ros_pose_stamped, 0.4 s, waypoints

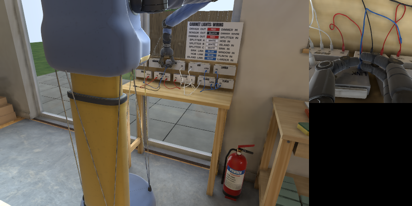R 732 -95 1007, 9 0 -100, -1 100 0, 1, tips 0 -14 159, 15 9 160, -15 11 161. Camera -963 -661 1377, 86 34 -37, 38 -93 1
pose: {position: {x: 0.7320, y: -0.0949, z: 1.0067}, orientation: {x: -0.003, y: 0.999, z: 0.000, w: 0.043}}
gripper: {position: 0.0010}
thumb: {thumb_x: 0.0000, thumb_y: -0.0136, thumb_z: 0.1595}
index: {index_x: 0.0152, index_y: 0.0085, index_z: 0.1602}
middle: {middle_x: -0.0152, middle_y: 0.0114, middle_z: 0.1613}

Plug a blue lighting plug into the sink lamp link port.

pose: {position: {x: 0.7431, y: -0.0950, z: 1.0071}, orientation: {x: -0.004, y: 0.999, z: 0.000, w: 0.045}}
gripper: {position: 0.0000}
thumb: {thumb_x: 0.0000, thumb_y: 0.0043, thumb_z: 0.1474}
index: {index_x: 0.0152, index_y: -0.0045, index_z: 0.1520}
middle: {middle_x: -0.0152, middle_y: -0.0047, middle_z: 0.1521}
